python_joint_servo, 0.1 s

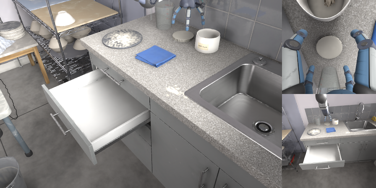R joints -13 46 65 0 -112 -136, 517 115 1013, 0 0 -100, -85 52 0, 148, tips 0 -82 147, 82 0 147, 0 82 147, -82 0 147. Torso joints 558. Base. Camera -130 -999 1555, 23 74 -64, 94 -34 -5
arm.servo_j([-0.219, 0.811, 1.141, -0.008, -1.951, -2.368])
arm.gripper.move(0.148)
arm.move_thumb(0.000, -0.082, 0.147)
arm.move_index(0.082, 0.000, 0.147)
arm.move_middle(0.000, 0.082, 0.147)
arm.move_ring(-0.082, 0.000, 0.147)
torso.move(0.558)
base.move(0.000, 0.000, 0.000)

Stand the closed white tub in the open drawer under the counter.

arm.servo_j([-0.260, 0.789, 1.095, -0.009, -1.881, -2.357])
arm.gripper.move(0.147)
arm.move_thumb(0.000, -0.081, 0.147)
